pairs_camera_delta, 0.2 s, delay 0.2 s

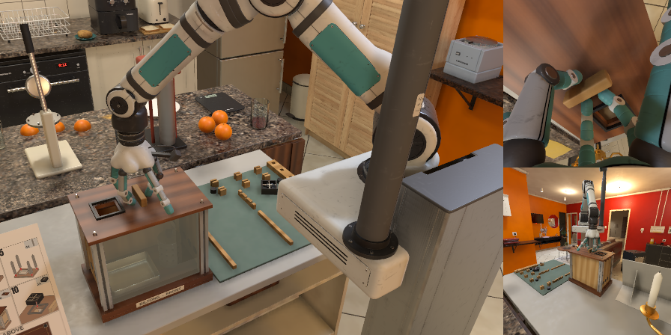R -276 65 1117, -4 85 53, -85 25 -46, 32, tips 0 -24 147, 111 -36 131, 14 20 147, -14 19 146, -112 -36 130. Base. Camera 935, 5 -85 -53

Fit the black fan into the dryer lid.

position x=+6 y=-34 z=-18 rotation rx=-0.2 ry=+0.6 rz=+0.5 grip=+8 thumb thumb_x=+0 thumb_y=-5 thumb_z=+0 index index_x=+1 index_y=-1 index_z=-1 middle middle_x=+3 middle_y=+4 middle_z=+0 ring ring_x=-3 ring_y=+4 ring_z=+0 little little_x=+0 little_y=+0 little_z=+0 | base forward=+0 left=+0 turn_left=+0.0
